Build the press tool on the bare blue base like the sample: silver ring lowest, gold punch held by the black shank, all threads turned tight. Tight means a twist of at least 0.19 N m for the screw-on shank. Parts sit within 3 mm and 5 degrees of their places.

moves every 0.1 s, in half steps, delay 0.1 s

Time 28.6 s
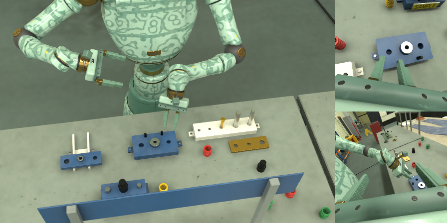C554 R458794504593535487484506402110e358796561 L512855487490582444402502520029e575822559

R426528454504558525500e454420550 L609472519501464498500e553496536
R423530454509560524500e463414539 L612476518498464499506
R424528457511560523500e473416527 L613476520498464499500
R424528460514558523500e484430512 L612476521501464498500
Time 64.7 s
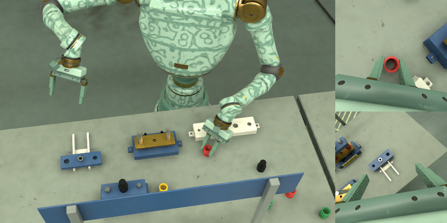C554 R408813491481582446406501534110e387784585 L542873467464583457426502567032e611834543

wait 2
L499472502500502500500e498502499
L493442502500504500500
L477422501500508500500
L459414504500510500500e476494458
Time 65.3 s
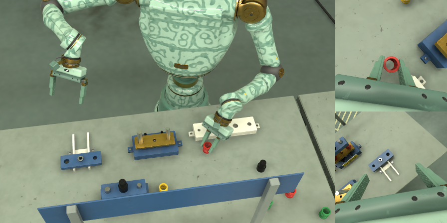C554 R408813492481582446406501534110e387784585 L539860467462583459428502570032e610833540

L441416507500512500500e456498453
L428424509500512500500e444498448
L420432509500512500500e433496446
L416440508500512500500e427494449
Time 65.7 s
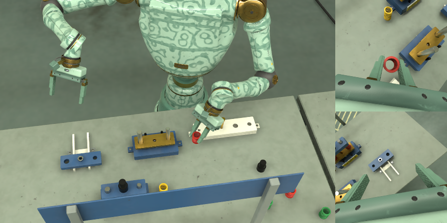C554 R408813492481582446406501534110e387784585 L525846468459583462434502575032e598833529

L411448510500512500500e423490454
L409452510500512500500e419486458
L406456510499514502500e417482464
L404462512499512502500e419478471
